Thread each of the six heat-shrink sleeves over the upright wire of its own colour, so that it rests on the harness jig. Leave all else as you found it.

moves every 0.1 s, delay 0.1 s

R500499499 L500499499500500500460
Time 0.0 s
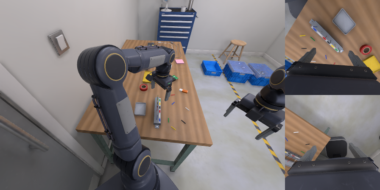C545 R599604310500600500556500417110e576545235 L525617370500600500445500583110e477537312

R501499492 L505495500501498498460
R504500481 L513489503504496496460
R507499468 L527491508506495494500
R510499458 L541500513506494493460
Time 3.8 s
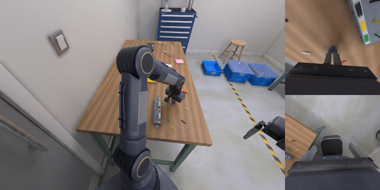C545 R605604286500600500556500417110e576538213 L554648380518597519430499572005e495544330

hold
hold
L500489499499499499500
L499478499496497499500
L497471497489489496500
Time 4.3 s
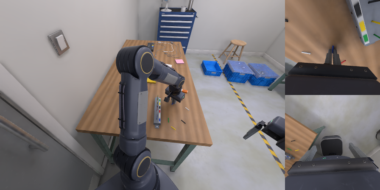C545 R605604286500600500556500417110e576538213 L554645380519597517429501571005e493543328

L495471493481482493500
L492473489477478492500
L489478485476478492500
L485481482476477491500
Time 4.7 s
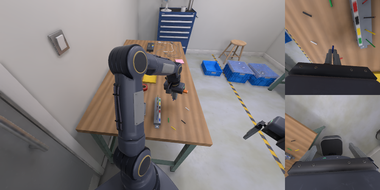C545 R605604286500600500556500417110e576538213 L551634377526596496415525545005e488542327

L482483479476478491500
L480485477476478492500
L479488475476478492500
L478490473476478492500
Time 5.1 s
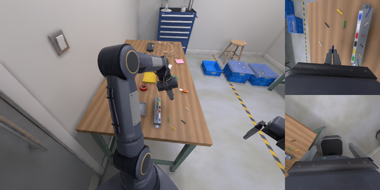C545 R605604286500600500556500417110e576538213 L544627368543587475411545502005e481540322

L476491472476478492500
L477493473477478492500
L477495473476477492500
L478497475476478492500
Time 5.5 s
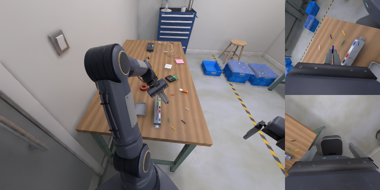C545 R605604286500600500556500417110e576538214 L534624357564569465424548456005e477538315

L479498476476478492500
L481499478476478492500
L483500481477478492500
L487502484477478492500
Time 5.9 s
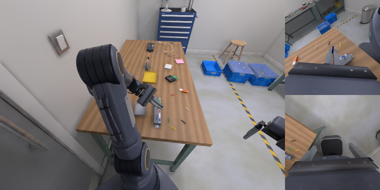C545 R605604286500600500556500417110e576538214 L525623347582548469450533420005e475538313

L490503487477478492500
L494504492479481493500
L496504496483485494500
L498504498489490496500
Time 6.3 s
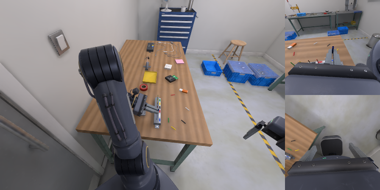C545 R605604286500600500556500417110e576538214 L521625343594530484481508402005e475539317

L499504498494494498500
hold
hold
hold
